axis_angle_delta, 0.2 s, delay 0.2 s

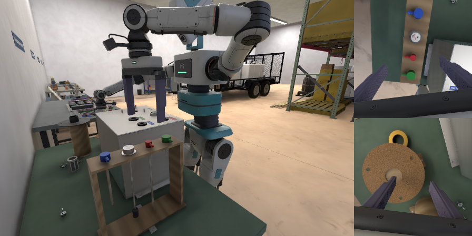R 582 -342 116, -1 0 -100, 32 95 0, 81. L 460 360 391, 0 0 -100, 44 -90 0, 128. Base. Camera 576 847 522, -40 -87 -28, -91 42 -2

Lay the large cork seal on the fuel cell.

right position: 0.0 -0.1 -0.7; rotation: -0.40 -0.92 0.00 0.3
left position: 0.0 0.0 0.0
base: 0.0 0.0 0.0
